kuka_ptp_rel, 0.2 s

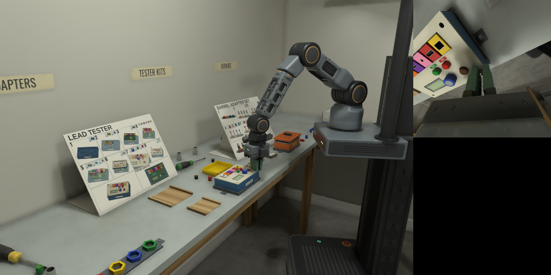R joints -31 51 98 0 31 -100, 463 245 61, 0 0 -100, -75 -66 0, 8. Torso joints 584. Base. Camera 479 1469 540, 15 -95 -28, -99 -16 -1

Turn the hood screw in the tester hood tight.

PTP_REL {A1 -0.02, A2 -0.02, A3 0.06, A4 0.02, A5 0.04, A6 25.32}
GRIP(0.0)
